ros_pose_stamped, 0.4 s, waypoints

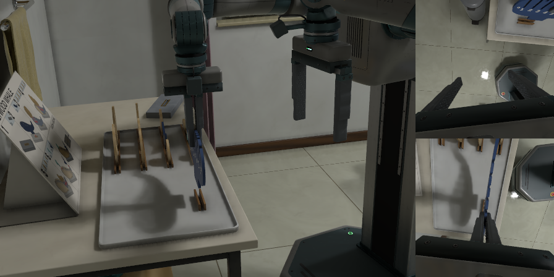R 639 135 899, 1 0 -100, -97 24 -1, 6. L 470 379 985, 0 0 -100, 0 -100 0, 128. Base. Camera 1045 1214 1353, -35 -86 -36, -92 39 -5
right_pose: {position: {x: 0.6386, y: 0.1348, z: 0.8991}, orientation: {x: -0.615, y: 0.789, z: -0.002, w: 0.003}}
right_gripper: {position: 0.0056}
left_pose: {position: {x: 0.4704, y: 0.3793, z: 0.9848}, orientation: {x: 1.000, y: 0.000, z: -0.001, w: 0.001}}
left_gripper: {position: 0.1280}
base: {forward: 0.0000, left: 0.0000, turn_left: 0.000}

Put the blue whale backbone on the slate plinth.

right_pose: {position: {x: 0.6034, y: -0.0235, z: 0.9142}, orientation: {x: -0.585, y: 0.811, z: -0.002, w: -0.003}}
right_gripper: {position: 0.0000}
left_pose: {position: {x: 0.4706, y: 0.3784, z: 0.9850}, orientation: {x: 1.000, y: 0.000, z: -0.001, w: 0.000}}
